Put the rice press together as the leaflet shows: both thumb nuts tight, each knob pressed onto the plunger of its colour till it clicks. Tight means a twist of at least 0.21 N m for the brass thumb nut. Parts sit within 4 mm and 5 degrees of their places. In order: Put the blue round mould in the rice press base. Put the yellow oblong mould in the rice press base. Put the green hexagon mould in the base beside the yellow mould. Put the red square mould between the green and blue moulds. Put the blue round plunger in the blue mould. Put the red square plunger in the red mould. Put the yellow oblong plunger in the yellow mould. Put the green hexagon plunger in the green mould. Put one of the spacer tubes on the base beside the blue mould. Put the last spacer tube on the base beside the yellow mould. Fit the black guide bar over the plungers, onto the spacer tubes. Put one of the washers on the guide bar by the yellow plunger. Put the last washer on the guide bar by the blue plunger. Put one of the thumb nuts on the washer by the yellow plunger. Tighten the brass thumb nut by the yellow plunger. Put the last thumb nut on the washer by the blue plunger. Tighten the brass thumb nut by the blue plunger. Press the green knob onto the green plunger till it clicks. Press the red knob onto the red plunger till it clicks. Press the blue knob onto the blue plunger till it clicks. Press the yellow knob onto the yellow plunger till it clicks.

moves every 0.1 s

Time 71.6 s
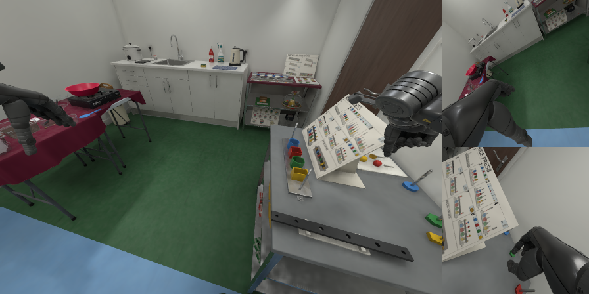C539 R630570329521597488590486542007t516530623i516560624m506544573r490540566l479539559e630541254 L396551320500600500510500401096t515512623i521394624m504394625r487393622l472396602e366552244 E494533

R552500482495490495500m500500501
R553500489495490495500
R553499498496491495500
R554499506497492495500
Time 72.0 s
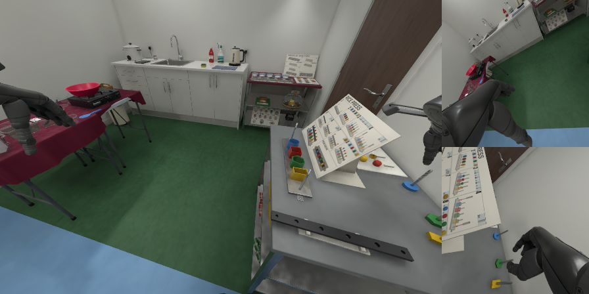C539 R652570325529594485582483555013t515527624i515566625m506544574r490540566l478539560e634550244 L396550320500600500510500401096t515512623i521394624m504394625r487393622l472396602e366552245 E494533

R553499514497493495500
R552499518498493495500
R550498521498493495500
R549499521498493496500
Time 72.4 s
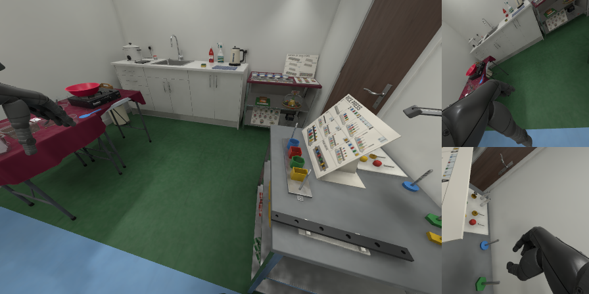C539 R672570330535592484576482562013t515527624i515566625m506544574r490540566l478539560e633549247 L396550320500600500510500401096t515512623i521394624m504394625r487393622l472396602e366552244 E494533

R549499522499493496500e492483521
R547502520499494496500
R534513515500496496500
R520527510
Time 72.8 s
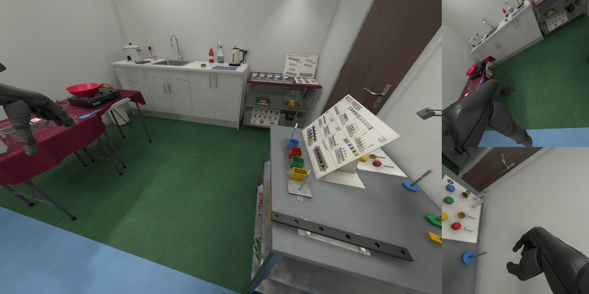C539 R694573339541590484569480570013t515527624i515566625m506544574r490540566l478539560e630543256 L396551320500600500510500401096t515512623i521394624m504394625r487393622l472396602e366552244 E494533

R513534508
R512534508
R513534507
R513533507
